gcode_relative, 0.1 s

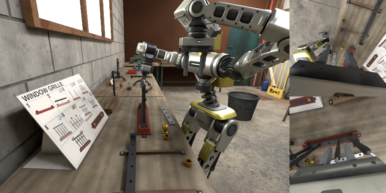R 391 -124 195, 19 -7 -98, -35 -94 0, 38. L 341 260 321, 0 1 -100, 94 -35 0, 46. Base. Camera 729 725 408, -37 -88 -30, -92 38 1

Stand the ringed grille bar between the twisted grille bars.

T1 G91 G1 X-0.1 Y0.0 Z2.8
